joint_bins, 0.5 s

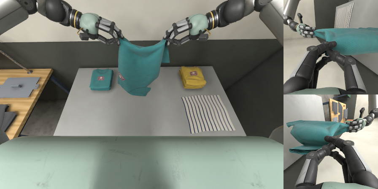R joints 81 56 -62 99 -61 40 61, 556 -118 1374, 1 88 -47, 1 47 88, 0, tips 0 2 141, 23 -7 141, 0 16 149, -23 -7 141. L joints 98 58 -87 100 -43 45 69, 558 103 1376, -1 -88 -47, -1 47 -88, 0, tips 0 -2 140, 23 6 141, 0 -16 149, -23 4 141. Torso joints 939. Base. Head 0 60. Camera 123 0 1648, 49 0 -87, 0 -100 0

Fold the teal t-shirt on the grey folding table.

131 134 126 122 121 138 117 0 128 128 128 128 128 128 128 128 128 128 128 128 124 120 133 133 132 117 137 0 128 128 128 128 128 128 128 128 128 128 128 128 128 128 128 128 128 128
